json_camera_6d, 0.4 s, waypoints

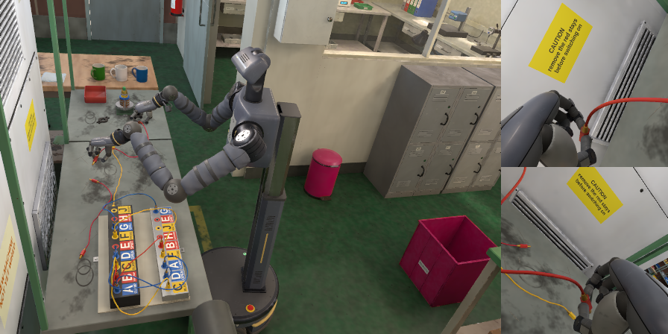R -546 -210 2028, -40 73 55, -86 -11 -49, 3, tips 17 34 107, 18 57 108, 7 45 62, -10 43 55, -22 42 50. L -646 -28 1730, -42 86 28, 90 43 1, 2, tips 18 -34 107, 18 -57 108, 6 -45 63, -10 -43 56, -22 -42 51. Base. Camera 1237, 14 -82 -55
{"right": {"position": [-0.546, -0.210, 2.028], "rotation": [0.304, 0.673, -0.675, -0.863, -0.105, -0.494], "gripper": 0.003, "thumb": [0.017, 0.034, 0.107], "index": [0.018, 0.057, 0.108], "middle": [0.007, 0.045, 0.062], "ring": [-0.010, 0.043, 0.055], "little": [-0.022, 0.042, 0.050]}, "left": {"position": [-0.646, -0.028, 1.730], "rotation": [0.109, -0.258, 0.960, 0.901, 0.433, 0.014], "gripper": 0.002, "thumb": [0.018, -0.034, 0.107], "index": [0.018, -0.057, 0.108], "middle": [0.006, -0.045, 0.063], "ring": [-0.010, -0.043, 0.056], "little": [-0.022, -0.042, 0.051]}, "base": [0.000, 0.000, 0.000]}

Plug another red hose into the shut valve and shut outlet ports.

{"right": {"position": [-0.547, -0.211, 2.027], "rotation": [0.303, 0.674, -0.674, -0.860, -0.111, -0.497], "gripper": 0.000, "thumb": [0.018, 0.045, 0.100], "index": [0.021, 0.046, 0.100], "middle": [0.007, 0.045, 0.062], "ring": [-0.010, 0.044, 0.056], "little": [-0.022, 0.042, 0.050]}, "left": {"position": [-0.647, -0.029, 1.730], "rotation": [0.110, -0.258, 0.960, 0.902, 0.432, 0.013], "gripper": 0.000, "thumb": [0.019, -0.045, 0.100], "index": [0.021, -0.046, 0.101], "middle": [0.006, -0.044, 0.064], "ring": [-0.010, -0.043, 0.056], "little": [-0.021, -0.041, 0.051]}, "base": [0.000, 0.000, 0.000]}
